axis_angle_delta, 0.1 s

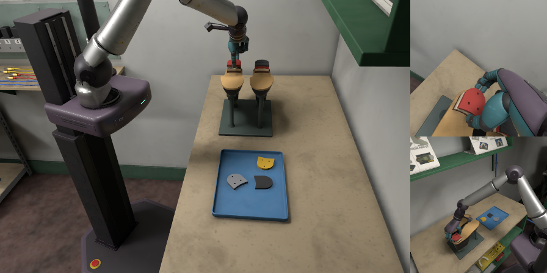R 342 476 1036, 0 1 -100, -32 95 1, 53, tips 14 11 124, 23 80 125, 6 79 125, -10 42 61, -22 40 55. Base. Camera 813 -661 1576, -39 70 -60, 89 45 -6

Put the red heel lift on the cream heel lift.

position: -0.1 0.0 -0.7; gripper: 3.9; thumb: 0.0 0.3 0.0; index: 0.0 -0.2 0.0; middle: 0.0 -0.3 0.0; ring: 0.0 0.0 0.0; little: 0.0 0.0 0.0
base: 0.0 0.0 0.0
